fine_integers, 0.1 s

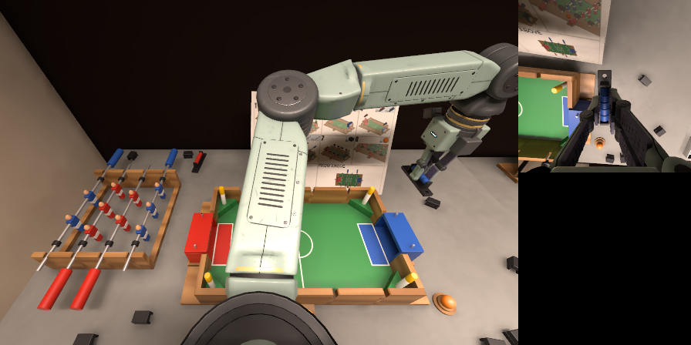R 606 -403 162, 1 0 -100, 10 -100 1, 12. Base. Head 0 46. Camera 237 0 548, 69 0 -72, 0 -100 0
60620,-40317,16248,31328,1528,148,1202,0,0,0,-7,8041

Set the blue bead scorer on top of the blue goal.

55236,-37435,16040,31438,853,-60,0,0,-19,-1,0,8024
